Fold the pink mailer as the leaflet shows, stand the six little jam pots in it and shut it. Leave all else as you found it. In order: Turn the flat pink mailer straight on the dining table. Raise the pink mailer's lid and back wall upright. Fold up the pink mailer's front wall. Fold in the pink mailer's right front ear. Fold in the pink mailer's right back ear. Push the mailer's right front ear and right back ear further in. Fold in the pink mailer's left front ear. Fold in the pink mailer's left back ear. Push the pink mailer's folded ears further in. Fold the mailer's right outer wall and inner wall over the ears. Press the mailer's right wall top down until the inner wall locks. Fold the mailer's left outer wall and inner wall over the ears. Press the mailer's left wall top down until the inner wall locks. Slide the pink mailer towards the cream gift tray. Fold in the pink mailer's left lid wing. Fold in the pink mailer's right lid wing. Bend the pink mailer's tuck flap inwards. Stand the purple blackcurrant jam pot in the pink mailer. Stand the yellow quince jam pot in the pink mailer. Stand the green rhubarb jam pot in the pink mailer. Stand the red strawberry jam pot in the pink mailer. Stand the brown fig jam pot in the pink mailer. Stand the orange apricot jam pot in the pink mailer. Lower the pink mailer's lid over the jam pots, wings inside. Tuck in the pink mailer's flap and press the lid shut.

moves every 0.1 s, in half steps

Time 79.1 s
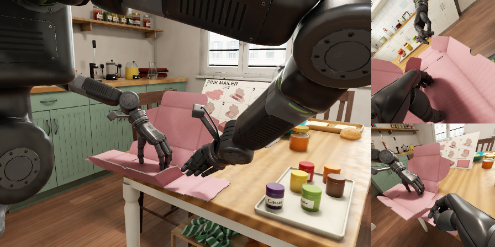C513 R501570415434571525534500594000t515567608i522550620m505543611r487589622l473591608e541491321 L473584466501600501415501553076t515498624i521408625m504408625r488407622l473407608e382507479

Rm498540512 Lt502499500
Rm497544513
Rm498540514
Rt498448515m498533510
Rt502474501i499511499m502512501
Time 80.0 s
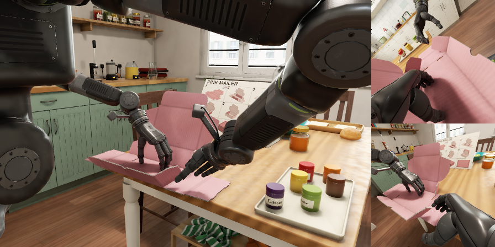C513 R501570415434571525534500594070t515505624i521589625m504589625r487589622l473591608e541491321 L473584466501600501415501553076t515498625i521408625m504408625r488407622l473407608e382507479

Rt500509500i500492500m500494500r500495500l500491501
Rt500513500i500487500m500488500r500489500l500486501
Rt500512500i500487500m500488500r500489500l500487500
Rt500510500i500488500m500488500r500488500l500489500 Lt502499500
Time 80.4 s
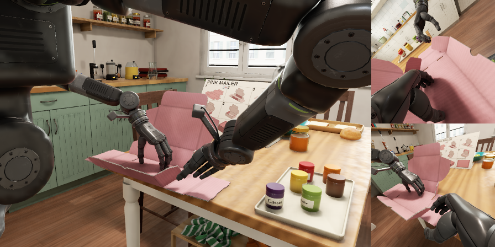C513 R501570415434571525534500594043t515518624i521575625m504577625r487578622l473576609e541491321 L473584466501600501415501553076t515498625i521408625m504408625r488407622l473407608e382507479

Rt500509500i500489500m500488500r500488500l500489500
Rt500509500i500489500m500488500r500487500l500489500
Rt500509500i500491500m500489500r500489499l500495500
Rt500508500i500496500m500495500l500496500
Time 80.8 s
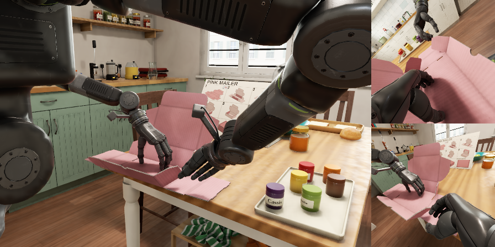C513 R501570415434571525534500594018t515529624i521562625m504563626r487563622l473565609e541491321 L473584466501600501415501553076t515498624i521408625m504408625r488407622l473407608e382507479

Rt500503500i500497500m500496500 Lt502500500
Rt500501500i500501500m500499500r500499500
Rt501507498i500495499m500496499
Rt500502500i500499500m500499500
Rt500506498i500497499m500498499
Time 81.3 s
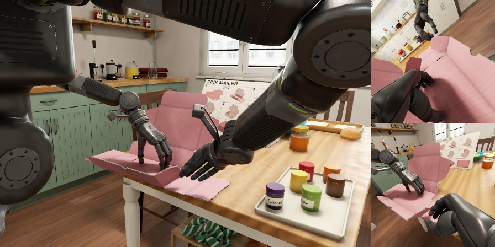C513 R501570415434571525534500594009t516535623i521559625m504559625r487561621l473563609e541491321 L473584466502600500415501553076t515499624i521408625m504408625r488407622l473407608e382507479

Rt499498501i500502501m500501500 Lm500497501
hold
hold
R493510510 Lm499497501
R481524522
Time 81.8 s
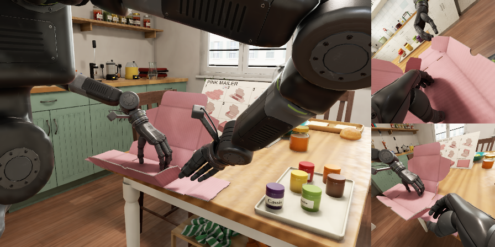C513 R501571416434571525534500594012t515533624i521561626m504560625r487561621l473563609e541491321 L473584466502600501415501553076t515499624i521408625m504408625r488407622l473407608e382507479

R470532537500496500500
R468526547500492500500
R470514558500490500500 Lm500497501
R473500563500486500500
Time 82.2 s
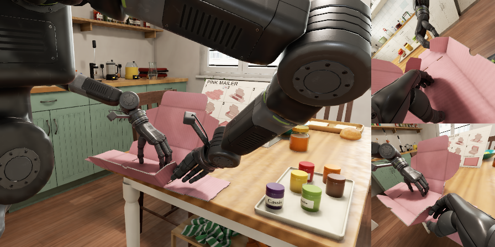C513 R495576425432570521529500596012t515533624i521560626m504560625r487561621l473563609e540497330 L473584466502600500415501553076t515499624i521408625m504408625r488407622l473407608e382507479

R469492562498484499500
R464490558499482498500
R454494549500480500500
R446500541500480500500
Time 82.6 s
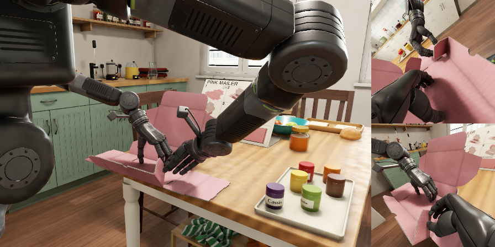C513 R487575435430571512517500599012t515533624i521560626m504560625r487561621l473563609e541495346 L473584466501600500415501553076t515499624i521408625m504408625r488407622l473407608e382507479

R446506528500482500500 Lt502499501
R451512517500486500500
R463514506500490500500t501500500
R475512501500494500500
